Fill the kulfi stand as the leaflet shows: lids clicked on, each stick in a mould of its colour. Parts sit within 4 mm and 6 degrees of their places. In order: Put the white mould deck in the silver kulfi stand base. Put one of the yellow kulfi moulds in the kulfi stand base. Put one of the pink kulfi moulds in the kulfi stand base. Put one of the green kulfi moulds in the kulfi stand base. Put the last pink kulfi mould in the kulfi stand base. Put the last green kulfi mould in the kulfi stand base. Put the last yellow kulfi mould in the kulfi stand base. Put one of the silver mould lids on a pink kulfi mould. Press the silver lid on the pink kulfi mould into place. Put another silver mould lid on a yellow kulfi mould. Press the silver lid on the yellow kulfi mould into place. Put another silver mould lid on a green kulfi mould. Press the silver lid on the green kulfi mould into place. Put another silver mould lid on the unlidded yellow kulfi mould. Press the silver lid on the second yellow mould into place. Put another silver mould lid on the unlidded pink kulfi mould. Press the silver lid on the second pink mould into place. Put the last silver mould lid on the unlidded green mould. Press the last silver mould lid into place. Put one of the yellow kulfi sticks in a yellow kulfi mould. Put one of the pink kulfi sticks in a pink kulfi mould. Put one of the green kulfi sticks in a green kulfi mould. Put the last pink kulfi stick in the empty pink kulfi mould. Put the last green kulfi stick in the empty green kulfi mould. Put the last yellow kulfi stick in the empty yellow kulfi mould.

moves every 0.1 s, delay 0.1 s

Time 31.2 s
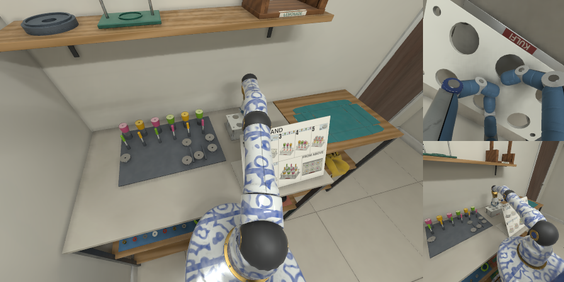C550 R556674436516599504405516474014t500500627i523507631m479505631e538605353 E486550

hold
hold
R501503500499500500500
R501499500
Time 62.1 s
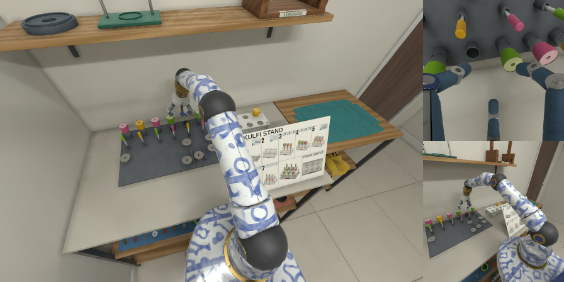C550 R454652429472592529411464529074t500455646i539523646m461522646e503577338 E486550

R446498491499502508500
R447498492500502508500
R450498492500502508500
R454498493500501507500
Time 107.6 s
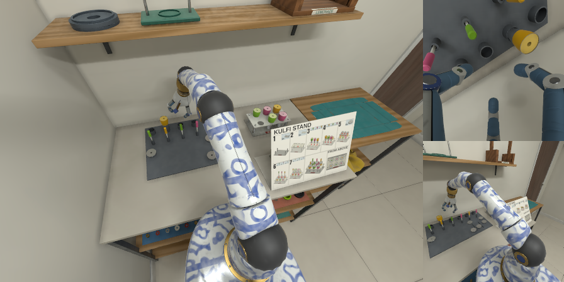C550 R456651429474593527434462565069t500457646i537522647m463521646e501577338 E486550

R452503498501500502500
R465507499
R479510500
R490507500
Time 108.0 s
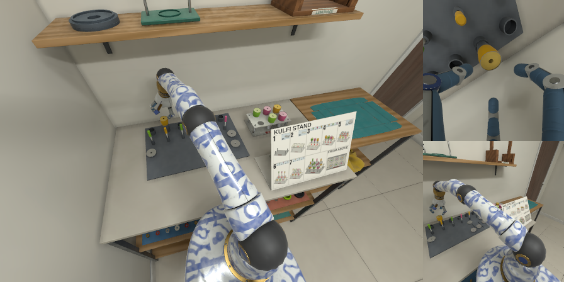C550 R436653428473592528435461565069t500457646i537522647m463521646e491590339 E486550

R497503500
hold
hold
hold
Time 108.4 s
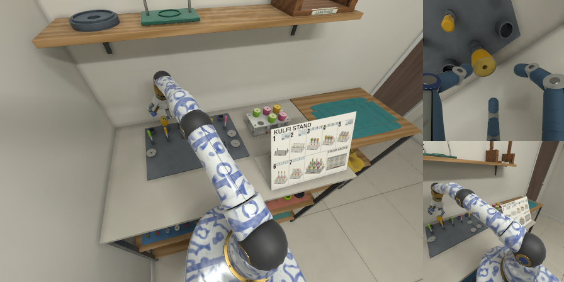C550 R433655428472592528435461565069t500457646i537522647m463521646e489593339 E486550

hold
R501513500t500505500i496497500m504498500
R501526500
R500529500t500505500i495497500m504498500
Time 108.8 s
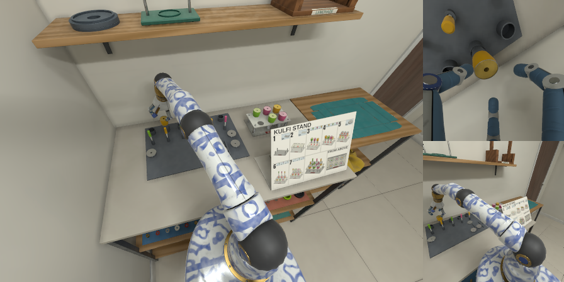C550 R433659428472592528435461565065t500460647i535520647m465520647e489594339 E486550

R500524500t500505500i495497500m504498500
R500514500t500505500i495497500m504498500
R501507500t500505500i495497500m504497500
Rt500505500i495497500m504497500
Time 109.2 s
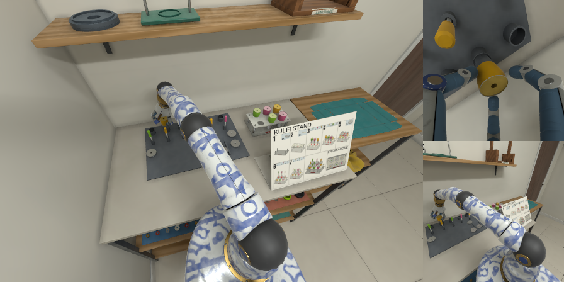C550 R433667428472592528435461565053t500466646i529517647m469518647e489597340 E486550

R500500500t500505500i495497500m504497500
Rt500505500i495497500m504498500
Rt500505500i495497500m504498500
Rt500499500i499500500m504498500
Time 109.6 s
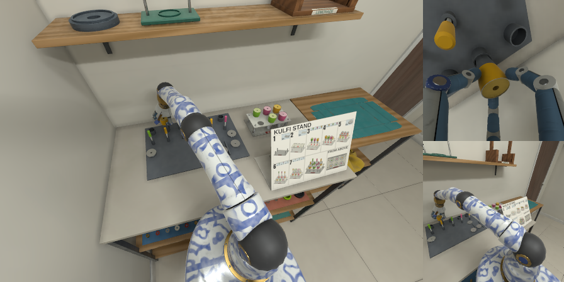C550 R433668428472592528435461565043t500471647i525514647m473515647e489597340 E486550

Rt500504498i493496497m506497498
R500498500t500510496i487492494m512493495
R500487500t500515495i482490492m516491493
R502473500
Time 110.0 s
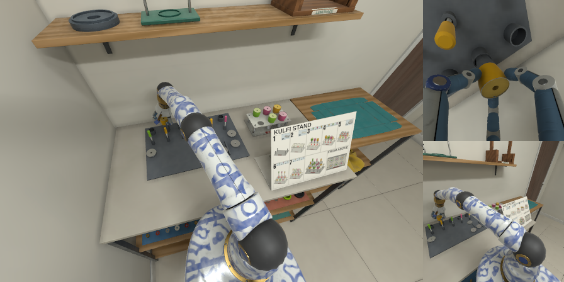C550 R434667428472592528435461565040t500472646i524513647m475514646e489597340 E486550

R510463502
R520460504500499500500t500512495m516492493
R534466506
R545477508
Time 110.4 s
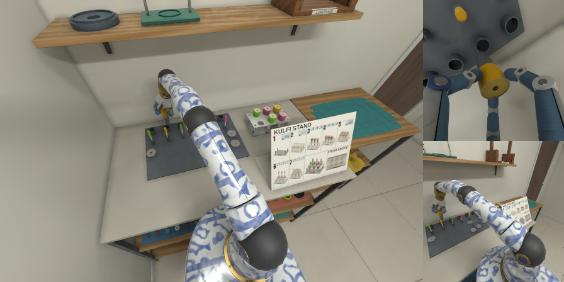C550 R440652430472592528434460564039t500473646i523513646m475514646e492590339 E486550

R551486510
R552491510
R552493510
R553494510499499500500e524492503
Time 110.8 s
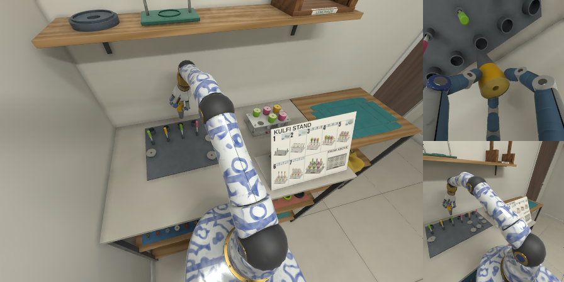C550 R461646434472592528434460564039t500473646i523513646m475514646e504579340 E486550

R553494509
R552494508500499499500
R554494506
R554494505
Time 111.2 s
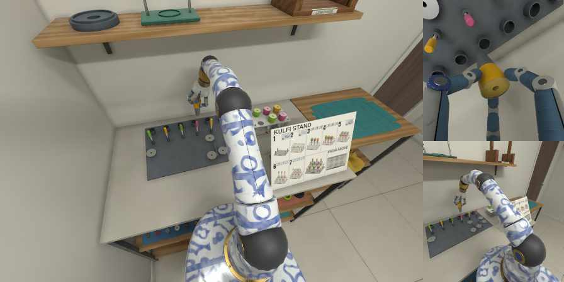C550 R484644437472592527433461563039t500473646i523513646m475514646e515576341 E486550

R554494503
R553494502
R553494500500499500500
R554494499
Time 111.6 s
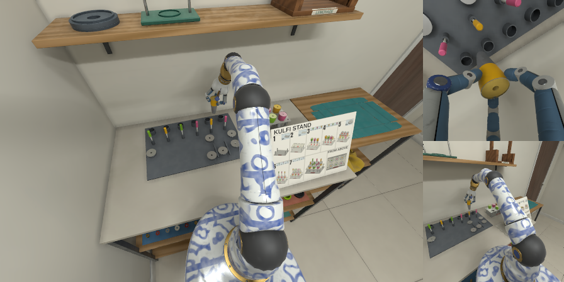C550 R508641439472592527433461563039t500473646i523513646m475514646e526574341 E486550

R554494497
R553494495
R553494493
R554495492
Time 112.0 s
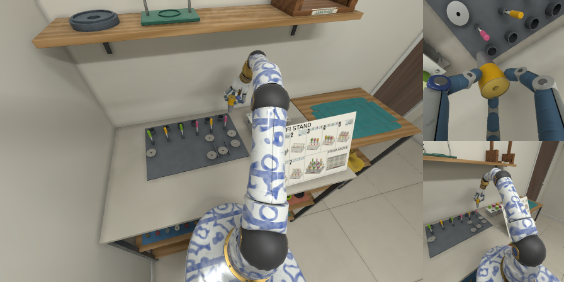C550 R531639437471592527433461563039t500473646i523513646m475514646e538572340 E486550

R553495492499499500500
R552496492
R553501492
R552506492
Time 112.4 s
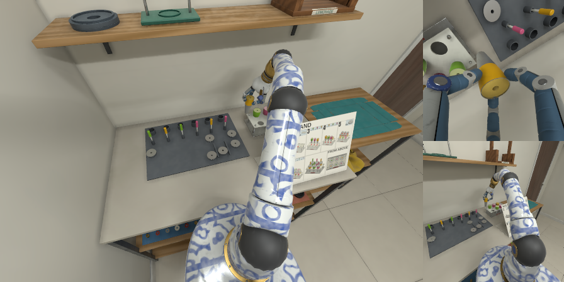C550 R554637433471592526432461562039t500473646i523513646m475514646e549574339 E486550

R544516493
R535524494
R521525496
R509522498
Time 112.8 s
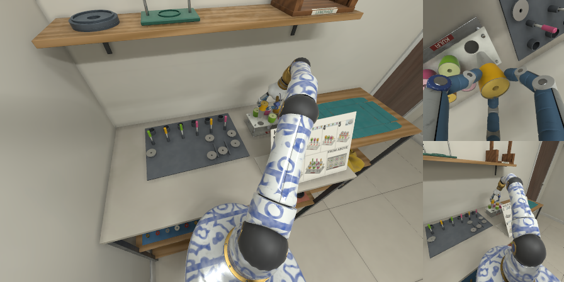C550 R572645431471592526432461562039t500473646i523513646m475514646e559580339 E486550

R502512500
hold
hold
hold
R500508497500499499500
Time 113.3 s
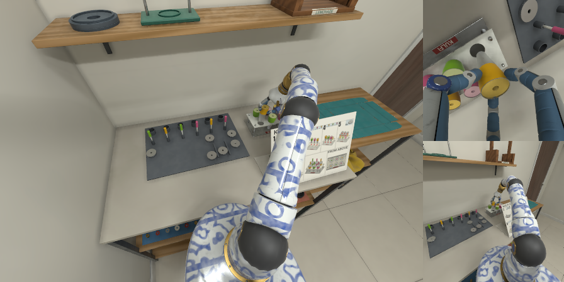C550 R573650430471592526432461562039t500473646i523513646m475514646e561582339 E486550

R501517496499499498500
R501524497499500498500
R500528499
R500527499
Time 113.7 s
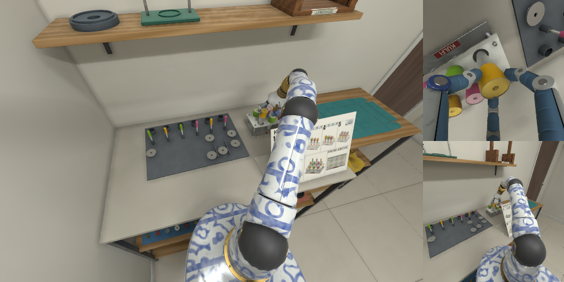C550 R573656429473593525431463562039t500473646i523513646m475514646e560583340 E486550

R500522499
R500516499
R500511500500501500500
R500506500500508500500
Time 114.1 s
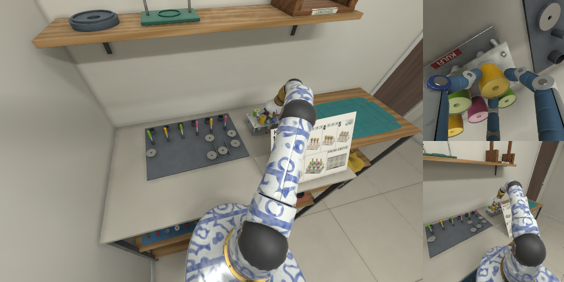C550 R573667429473593525431463562039t500473646i523513646m475514646e561586341 E486550

R499502499500515500500
R499501498500518500500
R499501499500519500500
R498500499500519499500
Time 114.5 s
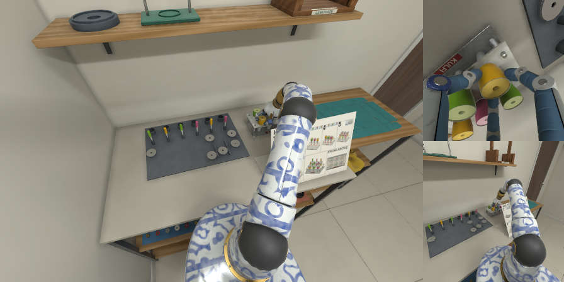C550 R573668429478593530444463574039t500473646i523513646m475514646e559582340 E486550

R499500499500517499500
R499501500500511500500
R500501500t500512496i481494492m513488494
hold
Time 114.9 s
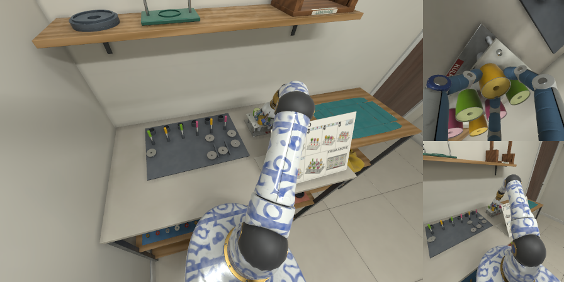C550 R573668429485593534462463585039t500473646i525511646m477517646e555577339 E486550

hold
Rt500506498i490497497m507493497
R500500500t500500499i500500501m501500500
Rt500499500i501500500m500501500
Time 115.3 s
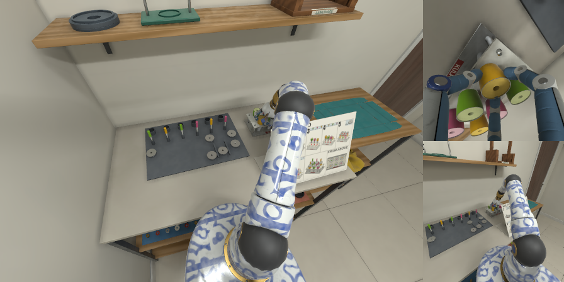C550 R573668429485593534462463585039t500473646i525511646m477517646e555577339 E486550

R500499501t500498500i501501500m499501500
Rt500498500i501501499m498501499
Rt500497500i502502500m498501500
Rt500494500i505505500m495501500
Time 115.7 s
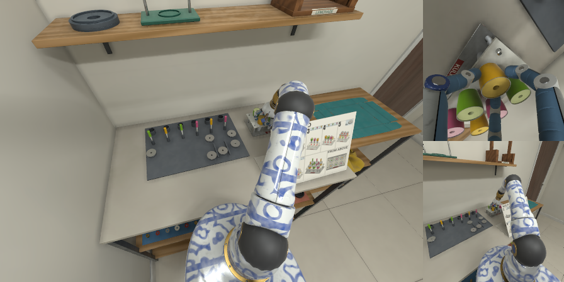C550 R573668429485593534462463585044t500470646i528512647m475518646e555577339 E486550

Ri504505500
Rt500496501i502504500m496500501
R500498499t500497501i502503500m496500501
R500487500t500492500i506505500m492503500
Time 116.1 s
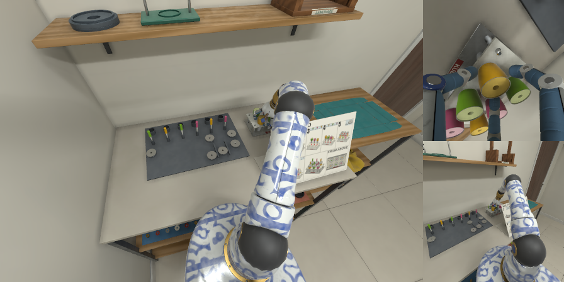C550 R573668429486593534462463585054t500465646i531517647m471519646e555577339 E486550

R497475499500499500500t500491500i508505500m491504500e492489496
R485471496499496498500i506504500
R471474492499492496500
R459484488498490495500
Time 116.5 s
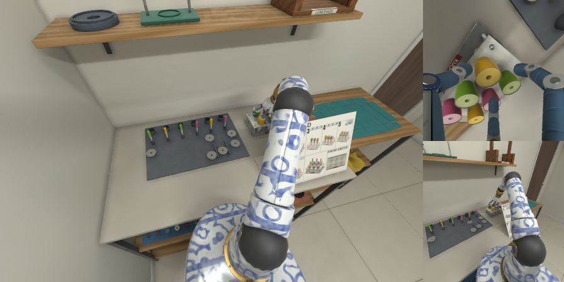C550 R570659429486593533460464584071t500456647i538521647m462522647e551572337 E486550

R452493486498489495500
R449498486498488495500
R449498485497488495500
R449498485497488495500
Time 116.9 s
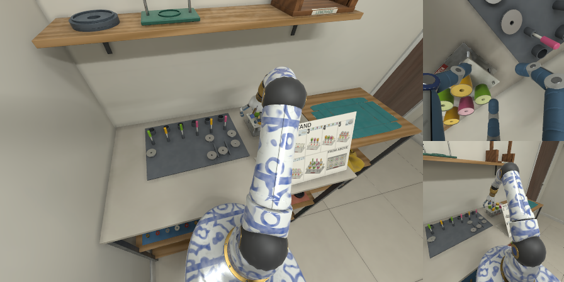C550 R551655423488595529444469577074t500455647i539522647m461523647e541563332 E486550

R449499485497488496500
R449498486497488496500
R449498486497488496500
R449498485498488496500
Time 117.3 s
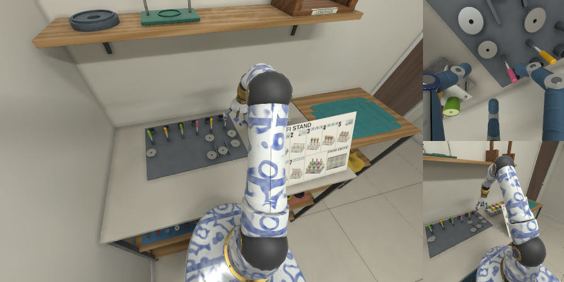C550 R529655416490597524429476567074t500455647i539522647m461523647e530558329 E486550

R449498485498488496500
R450498485497488496500
R449499486497488497500
R449499486497488497500
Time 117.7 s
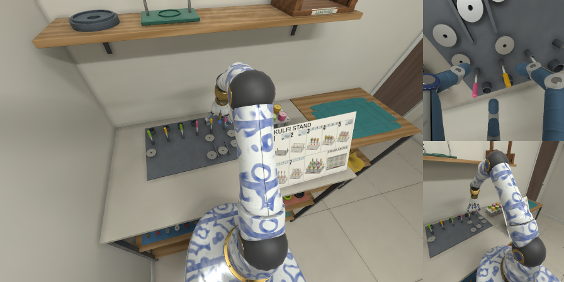C550 R506654410492598519417483553074t500455647i539522647m461523647e520556326 E486550

R449499485497488497500
R448498485497487497500
R450498486497488497500
R449498486497488497500
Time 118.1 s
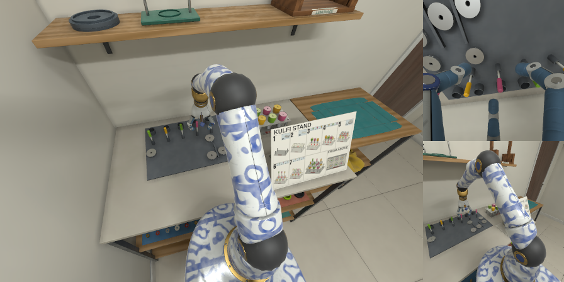C550 R484653403494599514408489538074t500455647i539522647m461523647e510557325 E486550

R449499485497488497500
R449499486497488498500
R449499486497487498500
R449501485497487498500
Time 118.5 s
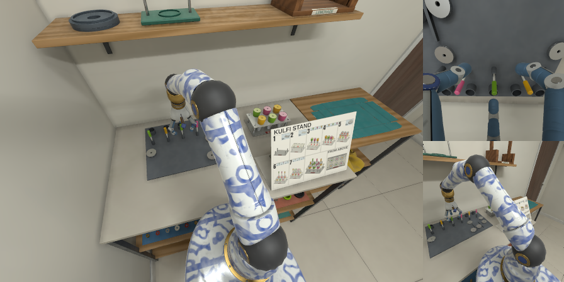C550 R462653397497600508402495521074t500455647i539522647m461523647e500562325 E486550

R449504485497488498500
R449508486497488499500
R451513486497488499500
R454521487497490499500
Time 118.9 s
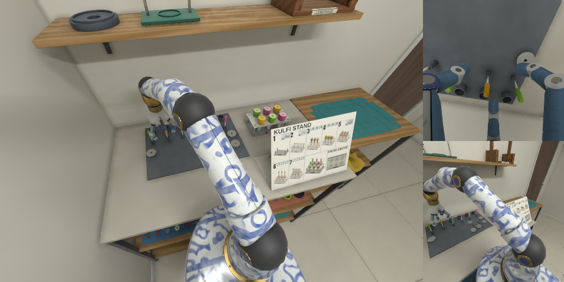C550 R440654391499600503400499502074t500455647i539522647m461523647e489571327 E486550

R459528488498493499500
R469534491499496500500
R479537494
R489532497
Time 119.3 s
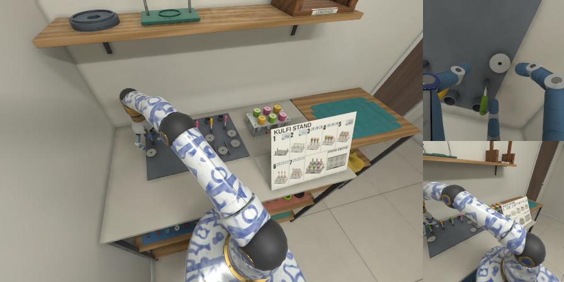C550 R423666385501600499400501491074t500455647i539522647m461523647e478588328 E486550

R496523499
R499512500
R500504500
hold
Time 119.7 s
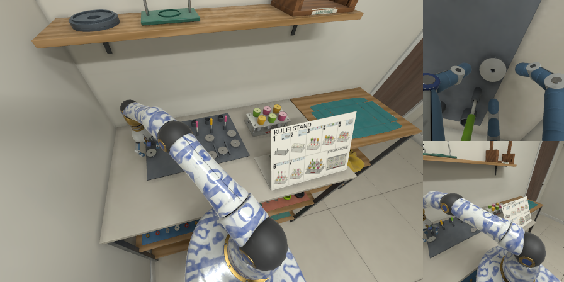C550 R420676385500600499400500491074t500455647i539522647m461523647e475595329 E486550

hold
R500511500t500505500i496498500m504497500
R500522501
R499523501501500500500t500505500i496498500m504497500
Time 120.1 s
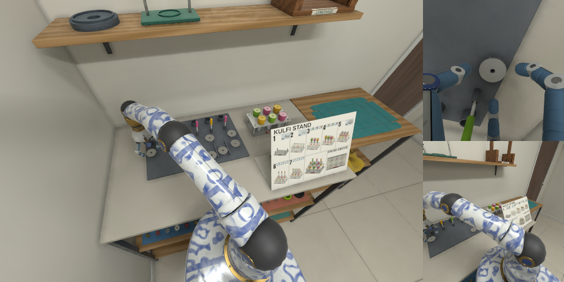C550 R419678385500600500400500491072t500456647i538522647m461522647e475595329 E486550

R500518500t500505500i496497500m505497500
R500510500t500505500i496497500m505498500
R501505500t500505500i496497500m505498500
R500502500t500505500i495498500m505497500
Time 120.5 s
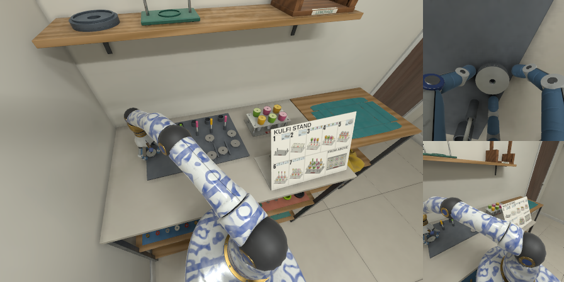C550 R419686385500600500400500491060t500463647i533519647m467519647e474600330 E486550

Rt500505500i495498500m505497500
Rt500505500i495498500m505497500
Rt500501500i499499500m501500500
Rt500503499i496497498m505497498
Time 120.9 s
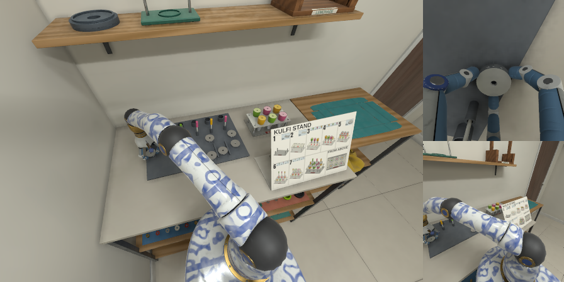C550 R419687385500600500400500491050t500468647i529517647m471517647e474600330 E486550

Rt500507498i491495497m509494497
R500498500t500510497i488493496m512492495
R501487500500501500500
R501475501
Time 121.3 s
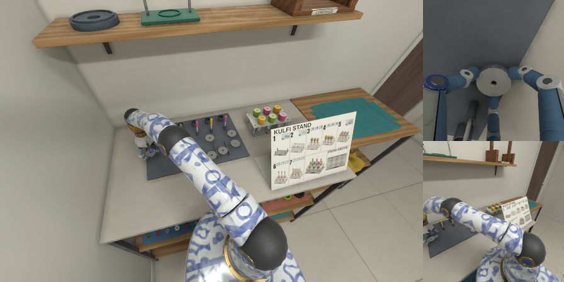C550 R419686385500600500400500491048t500468647i528516646m472516646e474600330 E486550

R504463502501503501500m511494496
R508456504502505501500
R515453509502506501500e509468493
R521456513502507500500e512472495
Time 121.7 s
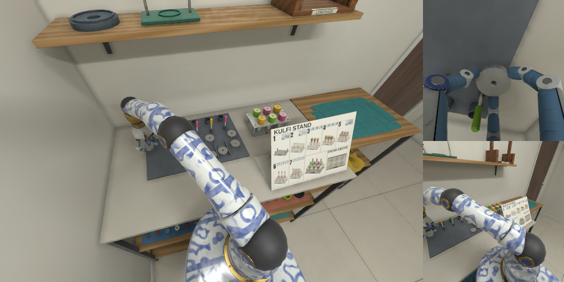C550 R422670386499600503400499496047t500468647i528516646m473516646e477589328 E486550

R527461518502507500500e517475498
R533468521502506501500e520478502
R537474524502506501500
R540480525503506501500
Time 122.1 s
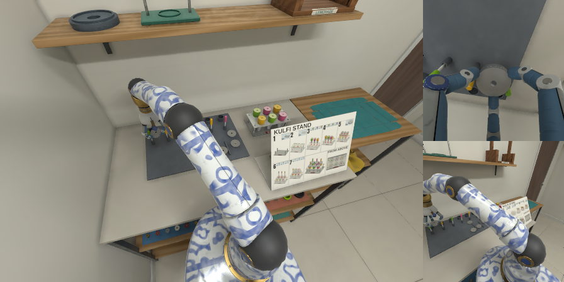C550 R434654395498600506400497506047t500468647i528516646m473516646e483578327 E486550

R542486526503506501500
R542489526502506501500
R543491527502507500500
R543493528502506500500
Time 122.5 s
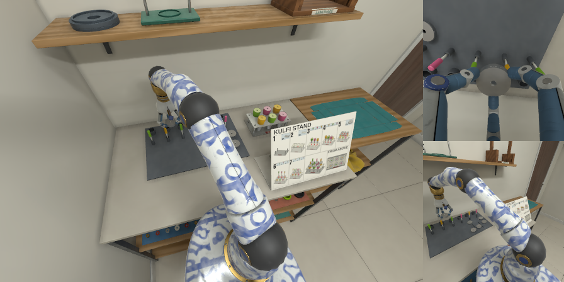C550 R452648406497599510401495515047t500468647i528516646m473516646e493572330 E486550

R542494527503506501500
R542494527503506501500
R540493525502506501500
R535494522502505501500
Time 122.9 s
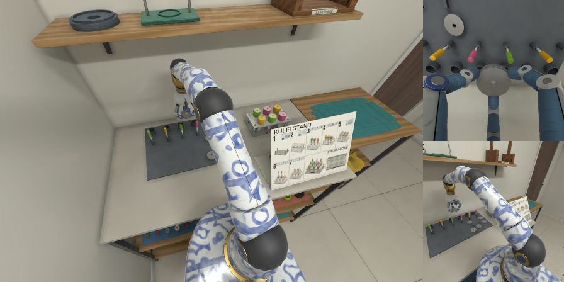C550 R471645418497599514403493524047t500468647i528516646m473516646e501571334 E486550

R528496518
R520497513
R510499507
hold
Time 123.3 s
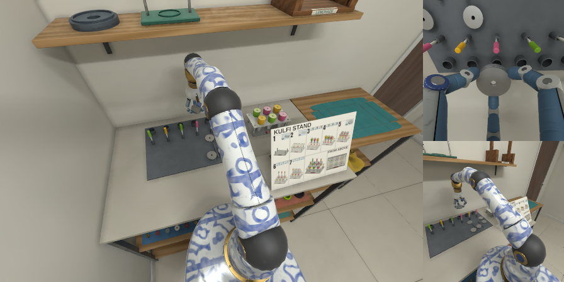C550 R482644425496599515404492527047t500468647i528516646m473516646e507574338 E486550

hold
hold
B500496500
B500489500
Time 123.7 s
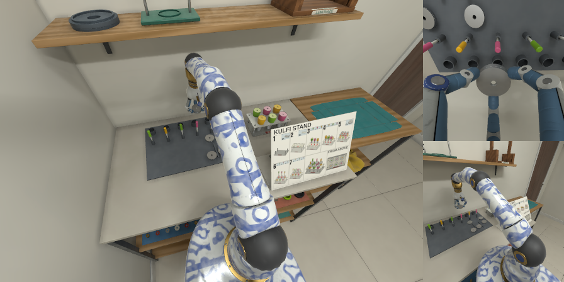C550 R482644425497599515404492527047t500468647i528516646m473516646e508574338 E486550

B500481500
R502499500 B500474500
Rt500509497i489495497m510493497 B500467500
B500460500
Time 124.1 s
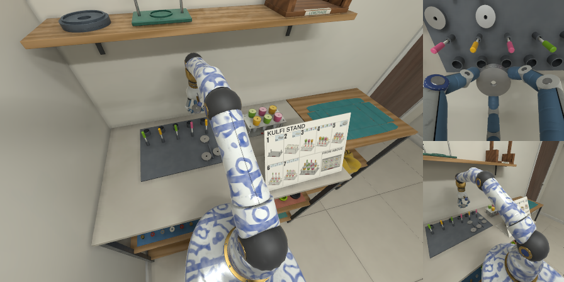C550 R482644425497599515404492527047t500468647i528516646m473516646e506574337 E486550

B500454500
B500449499
B499444499
B499441500
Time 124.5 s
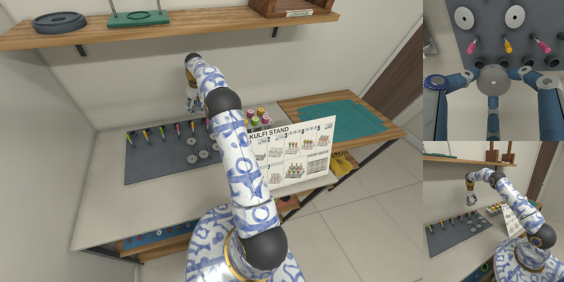C550 R482644425497599515404492527047t500469646i527516646m472516647e505574337 E486550

B500439500
B500438500
B500438500
B500438500
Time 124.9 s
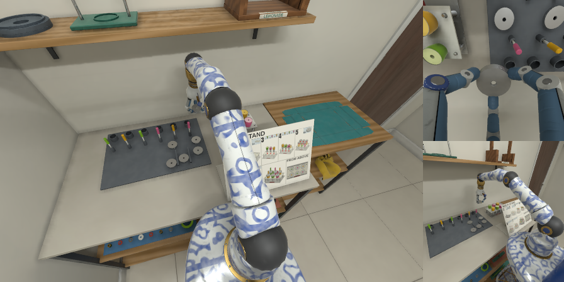C550 R482644425497599515404492527047t500469646i527516646m472516647e504574337 E486550

B500439499
B500442499
B500446500
Rm512494496 B500451500
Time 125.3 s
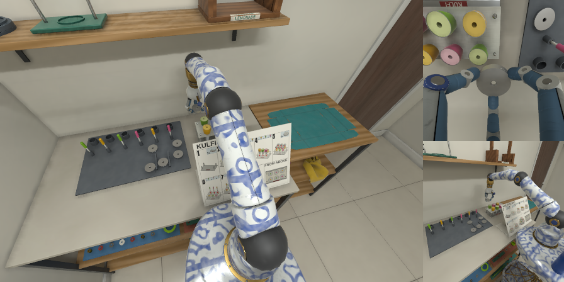C550 R482644425496599515404492527047t500469646i527516646m472516647e505574337 E486550

B499456500
B499462500
B500467500
R500500500 B500475500
